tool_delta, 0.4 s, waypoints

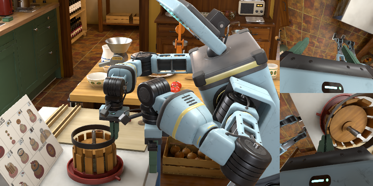R -103 778 1522, -2 100 0, -99 -2 17, 4. L 38 634 1096, 1 100 0, 6 0 100, 110. Base. Camera 944, 0 37 93, 100 0 0

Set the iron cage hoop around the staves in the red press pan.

R501501514505500500496 L500501500500501500500 B500500500
